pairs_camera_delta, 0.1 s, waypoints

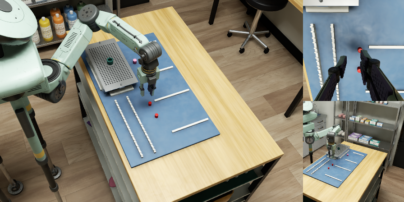R -22 -44 1508, -7 60 80, 91 -29 30, 29. Base. Camera 1289, 6 -61 -79

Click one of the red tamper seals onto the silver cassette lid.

position x=+32 y=+47 z=-5 rotation rx=+0.0 ry=+0.2 rz=-0.2 | base forward=+0 left=+0 turn_left=+0.0
